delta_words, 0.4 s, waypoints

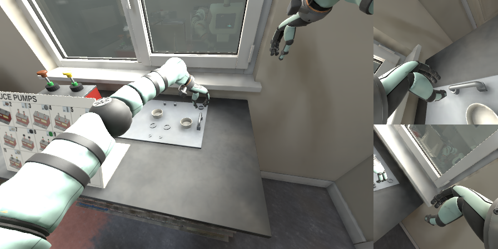R 279 162 482, 0 100 -1, -3 1 100, 27, tips 13 19 104, 20 59 105, 5 59 105. L 44 388 539, 1 100 4, -94 3 -33, 27, tips 12 -19 104, 20 -59 105, 6 -59 105. Base. Head 13 31. Camera 483, -3 68 73, 100 5 0

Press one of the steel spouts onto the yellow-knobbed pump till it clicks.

R right 0 tipaway 0 open 1t500500500i500500500m500499499 L right 1 down 14 cw 2 open 1t500500500i500500500m499499500 B500500500
